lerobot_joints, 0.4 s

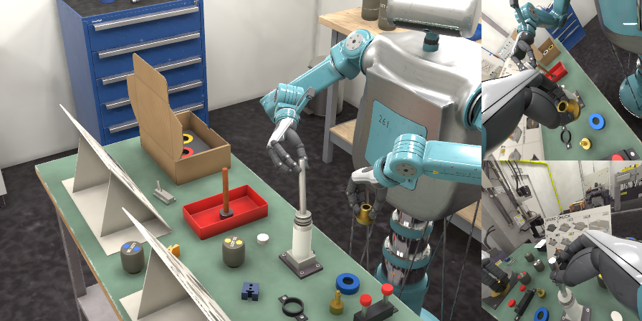R joints 45 32 -43 126 46 -59 85, 445 9 282, -6 86 -51, 100 7 -1, 9, tips 15 32 125, 22 56 127, 5 55 125. L joints 114 63 -108 118 120 -56 -39, 386 188 249, -1 1 -100, -10 100 1, 18, tips 15 -28 124, 21 -62 125, 5 -61 125. Torso joints 376. Base. Camera 1166 971 1049, -43 -73 -53, -86 51 -1
{"right_j1.pos": 45.5, "right_j2.pos": 32.5, "right_j3.pos": -42.5, "right_j4.pos": 125.8, "right_j5.pos": 46.4, "right_j6.pos": -58.9, "right_j7.pos": 85.0, "right_grip.pos": 9, "right_thumb_x.pos": 15.3, "right_thumb_y.pos": 31.6, "right_thumb_z.pos": 124.8, "right_index_x.pos": 22.0, "right_index_y.pos": 55.8, "right_index_z.pos": 126.7, "right_middle_x.pos": 4.5, "right_middle_y.pos": 55.0, "right_middle_z.pos": 125.4, "left_j1.pos": 113.9, "left_j2.pos": 63.2, "left_j3.pos": -107.7, "left_j4.pos": 118.0, "left_j5.pos": 119.8, "left_j6.pos": -55.7, "left_j7.pos": -38.9, "left_grip.pos": 19, "left_thumb_x.pos": 15.3, "left_thumb_y.pos": -27.8, "left_thumb_z.pos": 124.2, "left_index_x.pos": 21.5, "left_index_y.pos": -61.5, "left_index_z.pos": 125.4, "left_middle_x.pos": 4.7, "left_middle_y.pos": -60.7, "left_middle_z.pos": 125.1, "t1.pos": 376.2, "forward.pos": 0.0, "left.pos": 0.0, "turn_left.pos": 0.0}

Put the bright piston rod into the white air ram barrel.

{"right_j1.pos": 49.5, "right_j2.pos": 29.2, "right_j3.pos": -45.3, "right_j4.pos": 123.9, "right_j5.pos": 44.9, "right_j6.pos": -64.7, "right_j7.pos": 85.7, "right_grip.pos": 0, "right_thumb_x.pos": 21.2, "right_thumb_y.pos": 51.6, "right_thumb_z.pos": 117.8, "right_index_x.pos": 20.0, "right_index_y.pos": 39.4, "right_index_z.pos": 120.2, "right_middle_x.pos": 4.1, "right_middle_y.pos": 51.0, "right_middle_z.pos": 123.6, "left_j1.pos": 114.0, "left_j2.pos": 63.2, "left_j3.pos": -107.6, "left_j4.pos": 118.0, "left_j5.pos": 119.8, "left_j6.pos": -55.7, "left_j7.pos": -38.8, "left_grip.pos": 4, "left_thumb_x.pos": 16.5, "left_thumb_y.pos": -39.8, "left_thumb_z.pos": 121.3, "left_index_x.pos": 20.7, "left_index_y.pos": -52.6, "left_index_z.pos": 122.3, "left_middle_x.pos": 4.8, "left_middle_y.pos": -57.6, "left_middle_z.pos": 124.0, "t1.pos": 376.3, "forward.pos": -0.1, "left.pos": -0.1, "turn_left.pos": 0.0}
